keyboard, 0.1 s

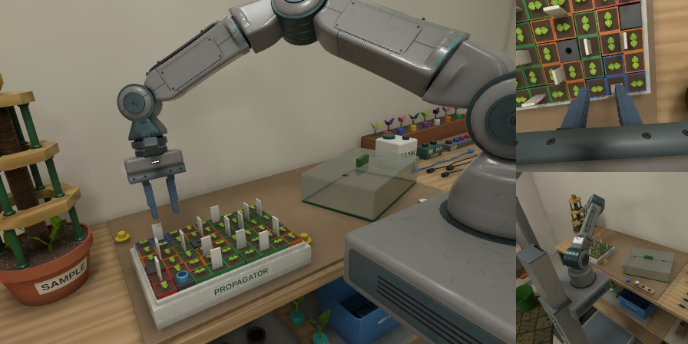R -218 293 619, 8 99 -13, -90 2 -44, 32. Camera 1206, -2 34 94, 100 7 0

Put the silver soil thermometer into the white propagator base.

> d26 w7 e6 l1 z10
